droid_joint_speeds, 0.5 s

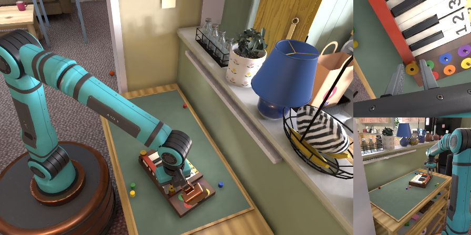R joints 5 5 107 0 67 44, 683 -50 77, 0 0 -100, 75 66 0, 30. Camera 805 -502 863, -19 70 -68, 95 31 5

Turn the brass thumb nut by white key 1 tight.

[0.00, 0.00, 0.00, 0.00, -0.01, -2.08, 0.73]
